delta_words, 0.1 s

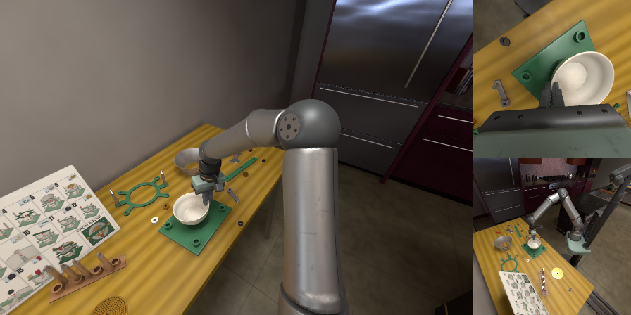R -112 607 497, -14 99 -9, -84 -16 -51, 3. Base. Camera 703, 0 62 78, 100 0 0

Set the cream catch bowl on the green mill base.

R right 8 up 2 away 12 cw 1 open 1 B500500500
